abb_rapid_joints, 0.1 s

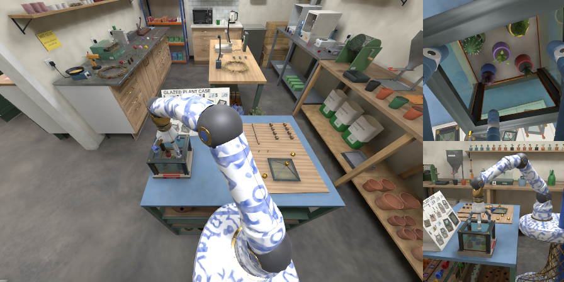R joints -35 35 10 80 -6 66 2, 456 350 1043, -1 0 -100, 73 69 -1, 126, tips 0 -66 149, 64 38 148, -63 36 148. Torso joints 583. Base. Head 0 49. Camera 18 151 1605, 66 0 -75, 0 -100 0
MoveAbsJ [-34.7,35.3,10.1,79.9,-6.0,66.0,2.3], vmax, fine, tool0;
g_MoveTo 126.4;
Set_thumb [0.0,-66.2,149.2];
Set_index [64.2,37.9,148.0];
Set_middle [-63.1,36.5,148.3];
Set_torso [582.7];
Set_base [0.0,0.0,0.0];
Set_head [0.0,48.7];

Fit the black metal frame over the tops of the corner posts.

MoveAbsJ [-34.8,35.1,10.0,80.0,-6.0,65.9,2.5], vmax, fine, tool0;
g_MoveTo 142.1;
Set_thumb [0.0,-86.2,142.2];
Set_index [75.2,38.8,143.0];
Set_middle [-77.1,40.4,143.3];
Set_base [0.1,0.0,0.0];
Set_head [-0.1,48.7];
